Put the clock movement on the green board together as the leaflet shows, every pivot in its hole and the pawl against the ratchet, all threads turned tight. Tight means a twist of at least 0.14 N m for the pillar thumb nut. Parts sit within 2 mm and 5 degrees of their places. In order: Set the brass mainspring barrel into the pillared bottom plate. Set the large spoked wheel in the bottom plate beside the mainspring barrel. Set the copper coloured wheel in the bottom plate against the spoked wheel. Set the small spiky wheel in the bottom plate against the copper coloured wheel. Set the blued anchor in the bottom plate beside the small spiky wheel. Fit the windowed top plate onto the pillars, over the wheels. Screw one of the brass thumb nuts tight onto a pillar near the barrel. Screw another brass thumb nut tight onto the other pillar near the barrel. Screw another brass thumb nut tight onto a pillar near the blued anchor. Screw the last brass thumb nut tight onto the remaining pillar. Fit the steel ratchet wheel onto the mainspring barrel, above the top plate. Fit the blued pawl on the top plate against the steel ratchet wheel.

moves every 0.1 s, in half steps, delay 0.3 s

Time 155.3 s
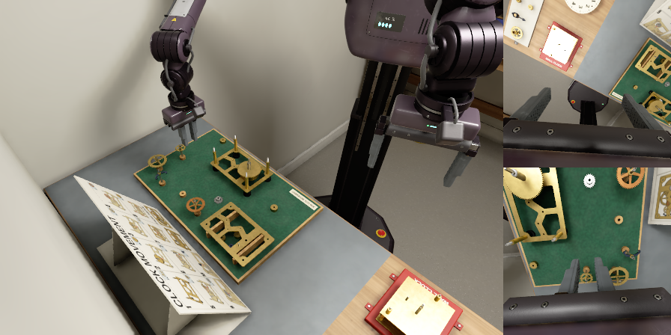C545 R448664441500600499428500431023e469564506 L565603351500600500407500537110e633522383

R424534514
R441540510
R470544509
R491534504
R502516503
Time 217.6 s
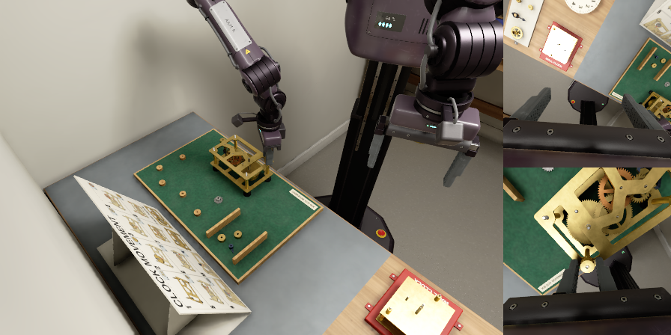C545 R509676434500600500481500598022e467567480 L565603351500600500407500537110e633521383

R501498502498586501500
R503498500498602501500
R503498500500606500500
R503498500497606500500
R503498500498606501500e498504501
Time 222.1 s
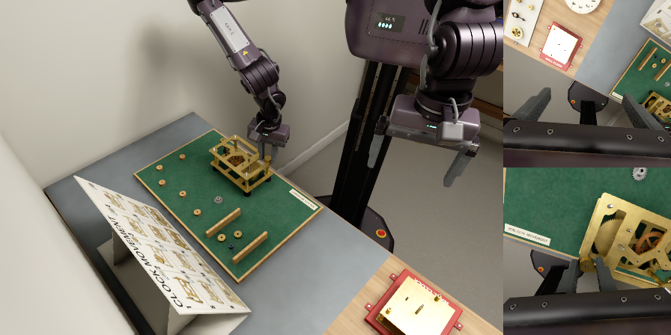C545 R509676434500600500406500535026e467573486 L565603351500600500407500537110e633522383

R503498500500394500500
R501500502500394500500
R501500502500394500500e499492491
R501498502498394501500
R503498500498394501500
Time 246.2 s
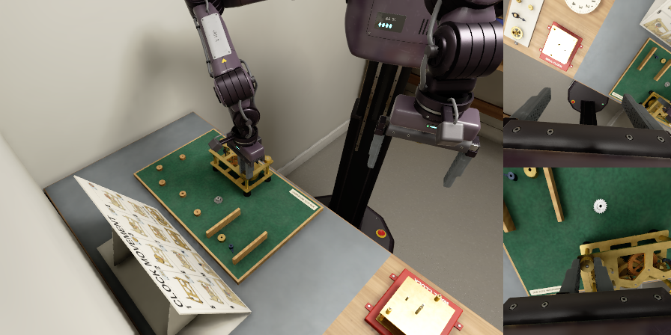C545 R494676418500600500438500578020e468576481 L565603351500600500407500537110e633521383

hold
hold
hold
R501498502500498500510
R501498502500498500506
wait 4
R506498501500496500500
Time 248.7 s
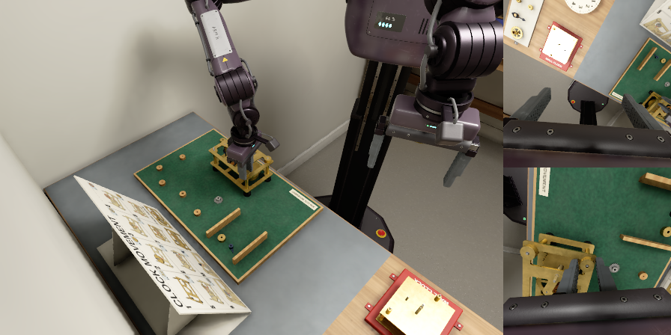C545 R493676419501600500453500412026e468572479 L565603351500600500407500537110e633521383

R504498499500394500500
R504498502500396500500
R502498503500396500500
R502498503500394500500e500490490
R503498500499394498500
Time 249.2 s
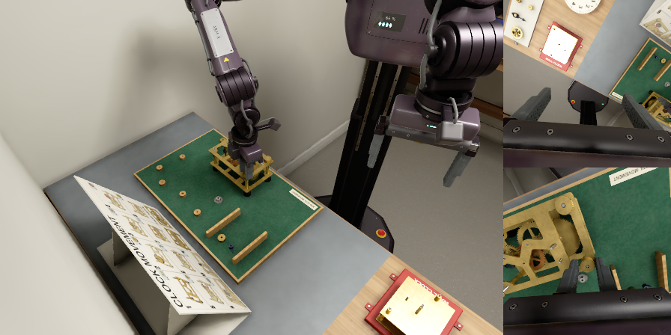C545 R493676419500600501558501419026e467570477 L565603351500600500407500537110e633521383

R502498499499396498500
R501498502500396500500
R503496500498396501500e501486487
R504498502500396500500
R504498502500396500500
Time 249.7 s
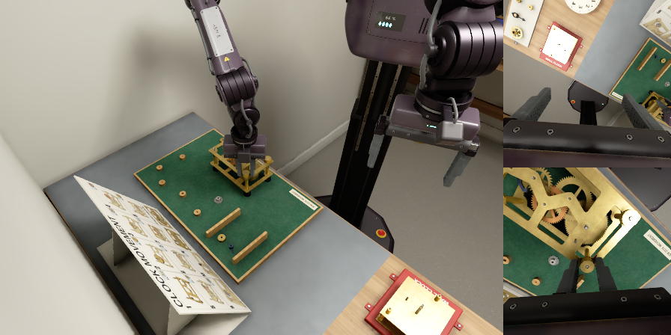C545 R493676419501600500600499506026e467568477 L565603351500600500407500537110e633521383

R504498502500396500500
R503498500500396500500
R503498500500398500500
R501498502500430500500
hold
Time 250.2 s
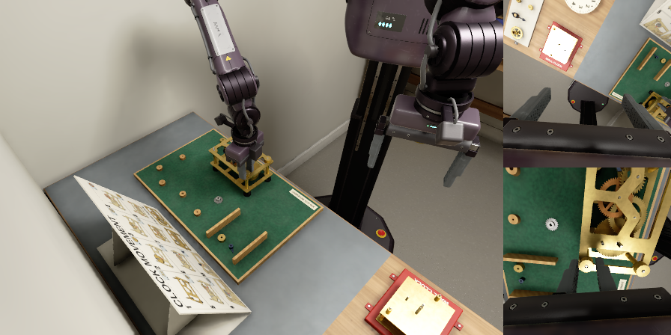C545 R494676419500600500548500587026e467565475 L565603351500600500407500537110e633521383

R501498502500496500500
hold
R504498502498500501474
Re502492489
hold
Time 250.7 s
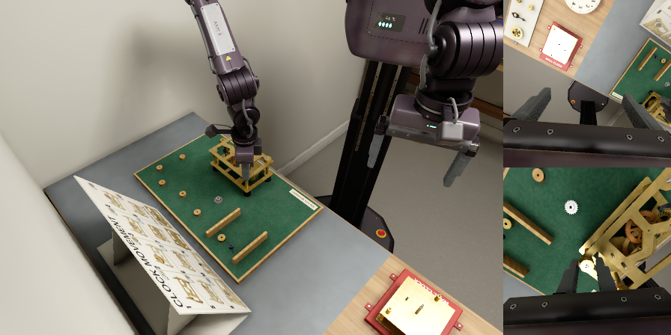C545 R493675419500600500499500600026e468564474 L565603351500600500407500537110e633521383

hold
hold
hold
R501500502500504500500
R501500502500538500500
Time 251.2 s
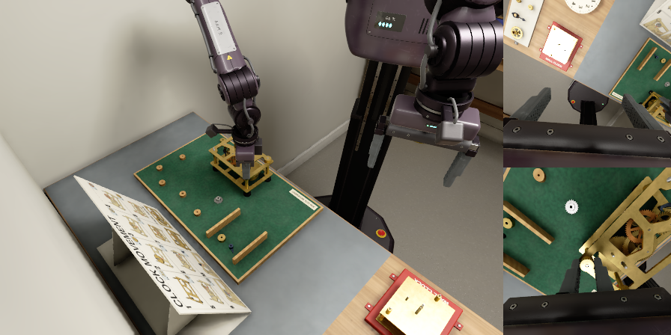C545 R494675419500600500499500600020e468563474 L565603351500600500407500537110e633521383

R501500502500580500500
R502500503500600500500
R502500503500604500500
R502500503500604500500
R502500503500604500500
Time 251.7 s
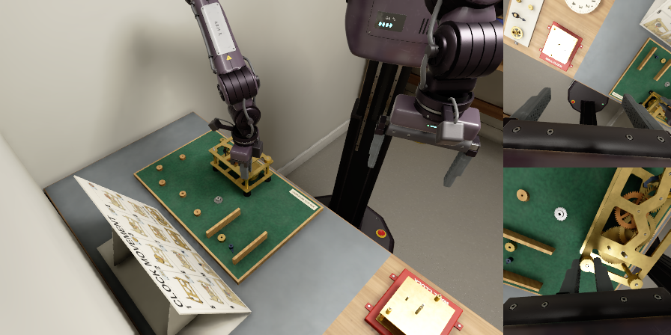C545 R494675418500600500538500592020e468564475 L565603351500600500407500537110e633521383

R502498503500606500500e500506497
R502498503500606500500
R502498503500604500500
R502498503500604500500
R502498503500606500500
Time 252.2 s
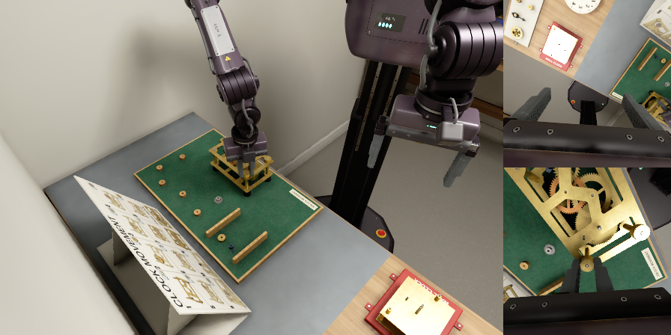C545 R493675418500600500599500517020e467567476 L565603351500600500407500537110e633521383

R502498503500606500500e500504497
R502498503500604500500
R504498502500604500500
R504498502500606500500
R504498502500606500500
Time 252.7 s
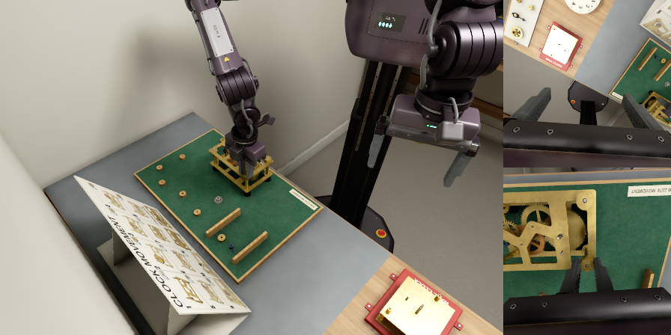C545 R493675418500600500566500425020e467569478 L565603351500600500407500537110e633521383

R504498502500604500500e500506497
R504498502500604500500
R504498502500604500500
R504498502500606500500
R504498502500606500500e500504497
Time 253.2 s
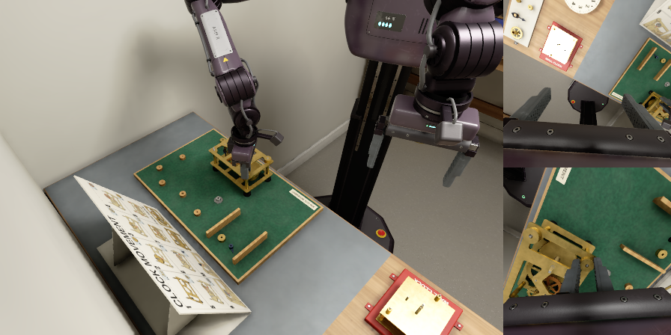C545 R493676419500600500472500404020e468572479 L565603351500600500407500537110e633521383

R504498502500604500500
R504498502498604501500
R503498500498606501500
R503498500500606500500
R501498502500604500500e500504497
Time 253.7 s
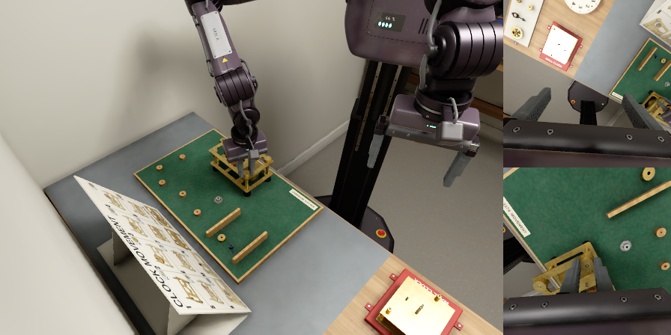C545 R493676419500600501404500473020e468573480 L565603351500600500407500537110e633521383

R501498502500604500500
R501498502500602500500
R501498502500570500500
hold
R501498502500504500500
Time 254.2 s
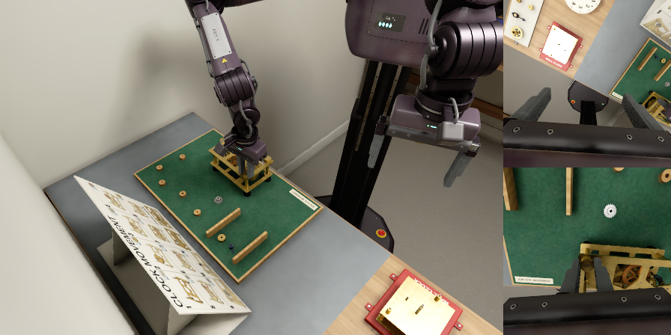C545 R494676419500600500426500567020e468575481 L565603351500600500407500537110e633521383

hold
R501498502498500501510
R501498502498500501506
R501498502500500500500
hold
hold
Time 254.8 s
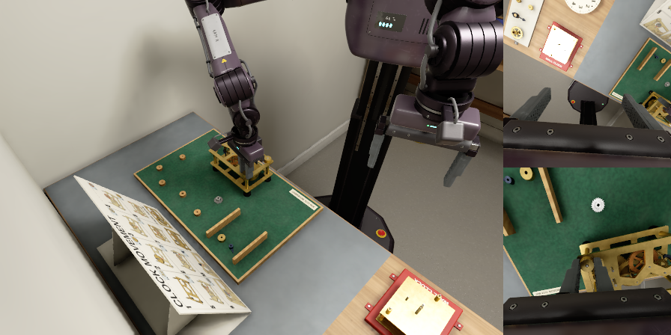C545 R494676419500600500442500581020e468576481 L565603351500600500407500537110e633521383

hold
R506498501500496500500
R504498502500464500500
R501498502500422500500e499490488
R501498502500400500500
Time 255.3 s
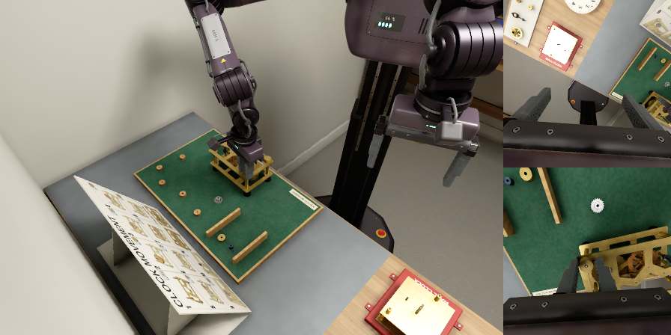C545 R493676419500600500442500581026e468576481 L565603351500600500407500537110e633521383

R503498500498396501500
R504498502500396500500
R504498502500394500500
R503498500500394500500
R501498502500396500500e499490488
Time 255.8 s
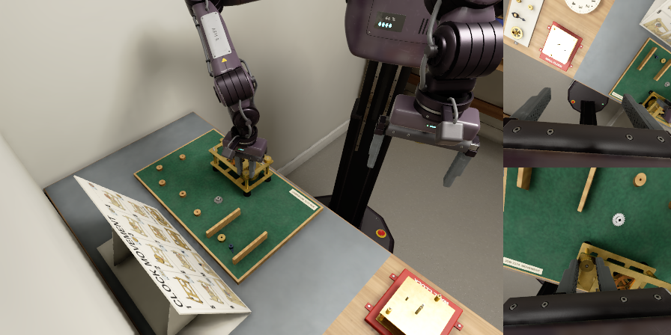C545 R493676419500600500406500534026e468574480 L565603351500600500407500537110e633521383

R501498502500396500500
R503498500498394501500
R504498502498394501500
R501498502500396500500
R501498502500396500500e501492487
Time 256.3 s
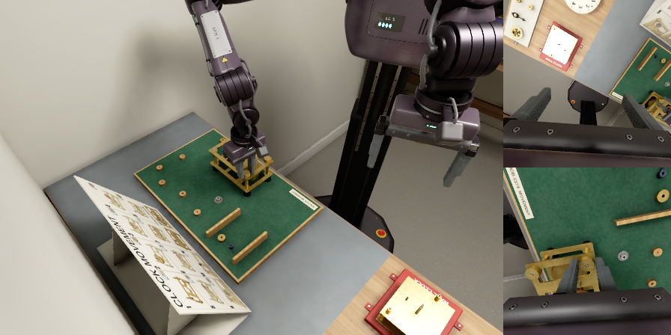C545 R493676419501600500428501431026e468572479 L565603351500600500407500537110e633522383

R504498502500396500500
R504498499498396501500
R503498500498396501500
R502498503500394500500e501488487
R502498503500394500500
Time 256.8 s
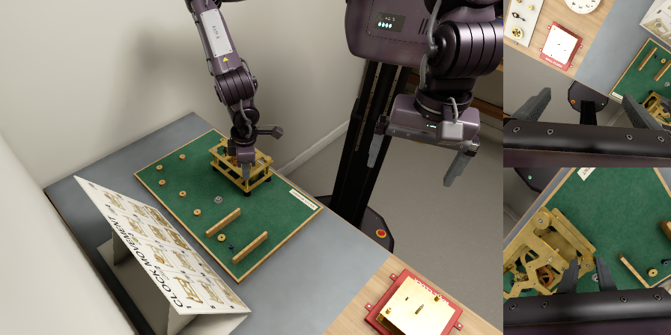C545 R493676419500600501520500402026e467571478 L565603351500600500407500537110e633521383

R503498500500396500500
R503498500500396500500
R503498500500394500500
R504498502500394500500
R503498500498396501500e501488487
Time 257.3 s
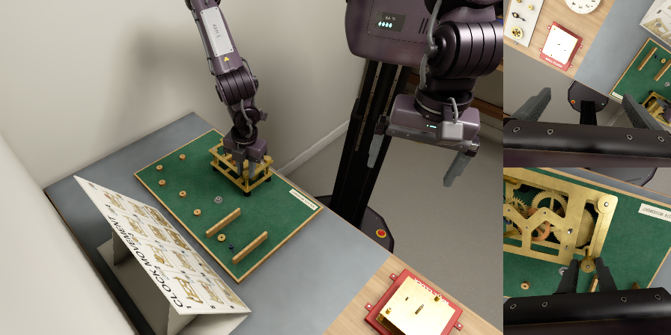C545 R493676419500600500594500465026e467568477 L565603351500600500407500537110e633521383

R501498502500396500500
R503496500500396500500
R504498502500396500500
R502498503500394500500e502488486
R501498502500398500500
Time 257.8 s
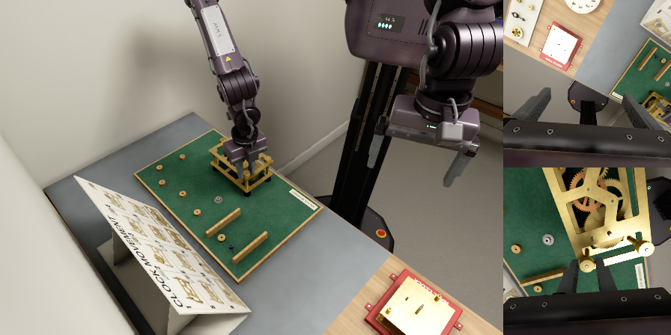C545 R493676419500600500579500561026e467566475 L565603351500600500407500537110e633522383

R503498500500432500500
R504500502500474500500
R503498500
hold
R501498502500500500474
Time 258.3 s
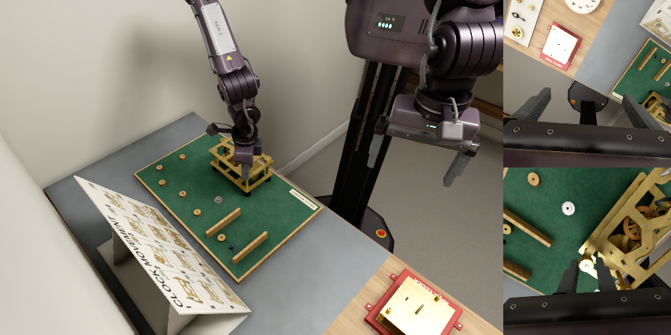C545 R493676419500600500505500600026e468563474 L565603351500600500407500537110e633522383

hold
hold
hold
R504498502500504500500
R504498502500536500500
R504498502500578500500
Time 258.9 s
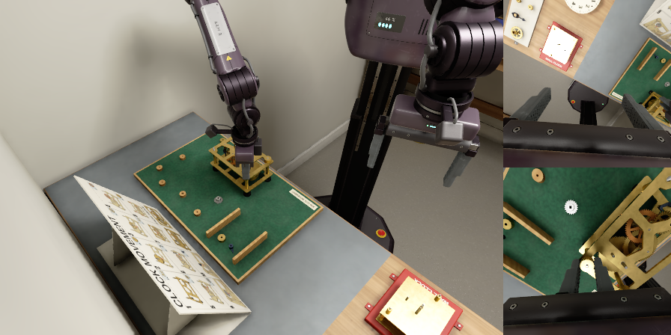C545 R493676419500600500500500600021e468564474 L565603351500600500407500537110e633522383

R502498503500600500500
R502498503500604500500e500506500
R502498503500604500500
R502498503500606500500
R502498503500606500500
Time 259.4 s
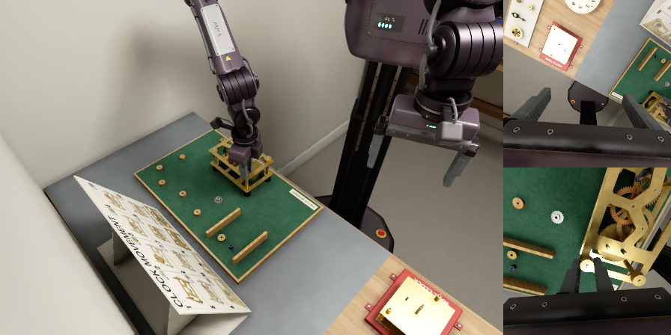C545 R493676419500600500539500592020e467565475 L565603351500600500407500537110e633522383

R502498503500604500500
R502498503500604500500
R502498503502604499500e501502492
R502498503502606499500
R502498503500606500500
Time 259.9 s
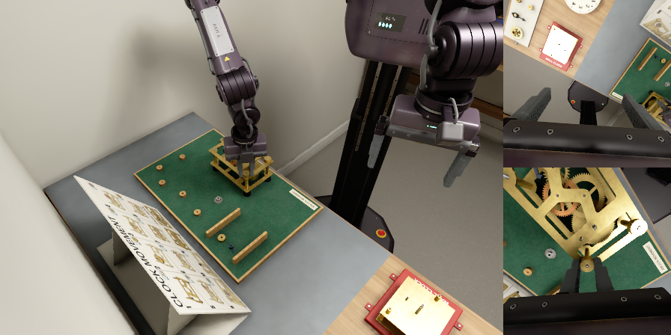C545 R493676418500600500599500516020e467568477 L565603351500600500407500537110e633521383

R502496503500604500500
R502496503500604500500
R502496503500604500500
R502496503500604500500
R502496503500606500500e503504491
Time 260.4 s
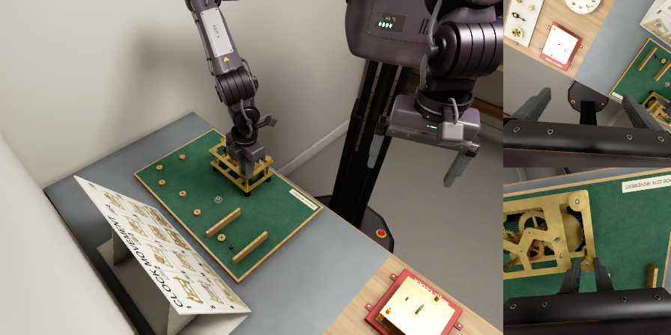C545 R493676418500600500559500419020e467570478 L565603351500600500407500537110e633521383

R502496503500606500500
R502496503500604500500
R502496503500604500500
R502496503502604499500
R502496503502606499500
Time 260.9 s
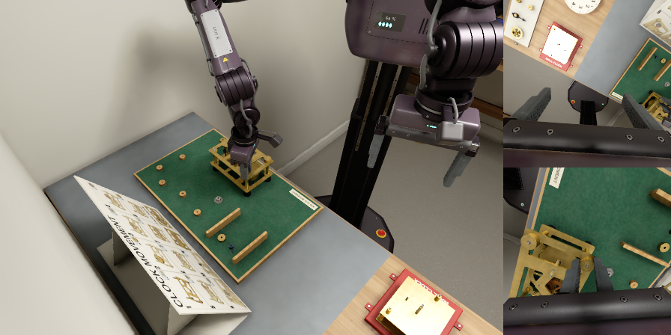C545 R494676418500600500462500407020e467572479 L565603351500600500407500537110e633521383

R502496503500606500500e501502494
R502496503500604500500
R502496503500604500500
R502496503500606500500
R502496503500604500500
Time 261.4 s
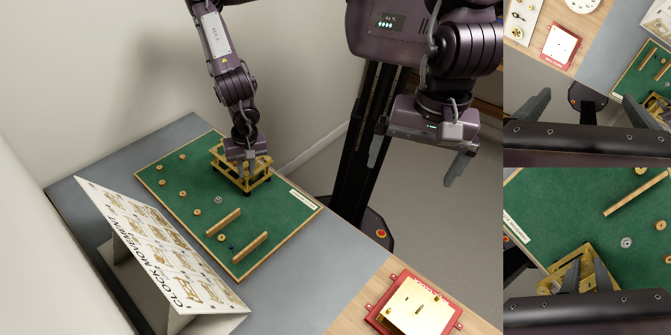C545 R494676418500600500402500483020e468574480 L565603351500600500407500537110e633521383

R502496503502600499500
R502496503502568499500e500500493
R502496503500528500500
hold
hold
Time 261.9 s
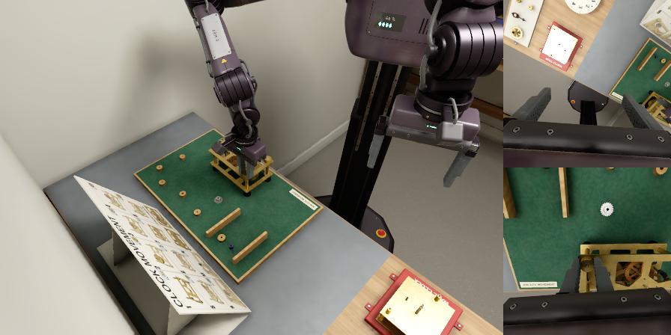C545 R494676418500600500432500573020e468576481 L565603351500600500407500537110e633521383

R504498502500500500500
hold
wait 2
R502498503500498500510
R502498503500498500506
hold
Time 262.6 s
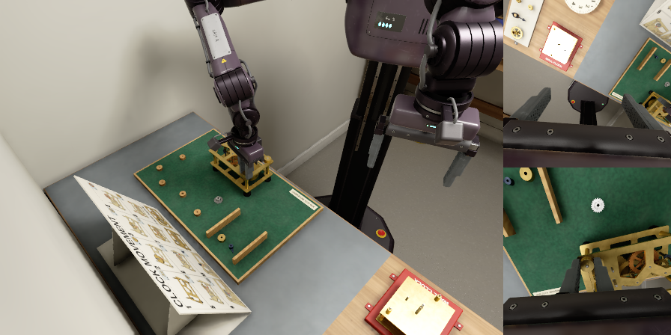C545 R494676418500600500442500582020e468576481 L565603351500600500407500537110e633521383

hold
hold
hold
R503498498
hold
hold
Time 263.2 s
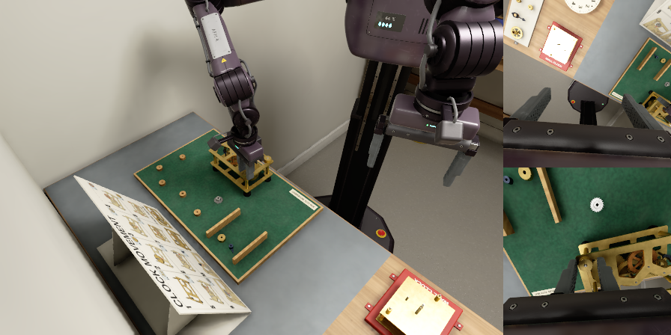C545 R493676419500600500442500581030e468576481 L565603351500600500407500537110e633521383

hold
hold
R502490503
R501480502
R503482500500470500500
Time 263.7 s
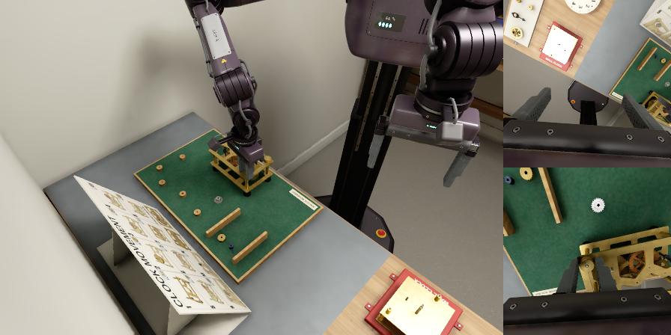C545 R494676419500600500441500581026e468576481 L565603351500600500407500537110e633521383

R504492502500426500500
R504496502500402500500
R503498500500396500500
R503498500500396500500e499492488
R503498500498396501500
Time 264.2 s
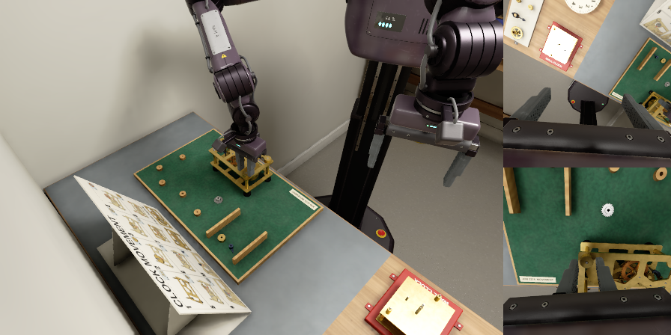C545 R493673419501600500416500554026e468574482 L565603351500600500407500537110e633521383

R503498500498394501500
R502498503501394502500
R502498503501394502500
R503498500500396500500e499490491
R503498500500396500500
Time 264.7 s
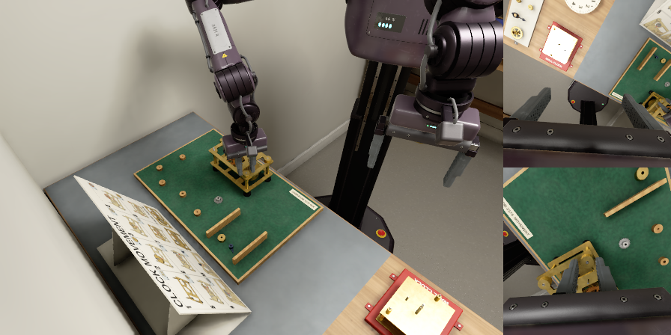C545 R494673419500600500409500458026e467573481 L565603351500600500407500537110e633522383

R503498500500394500500
R504500502500394500500
R501498502500394500500
R501498502500394500500e500492490
R504498502500396500500
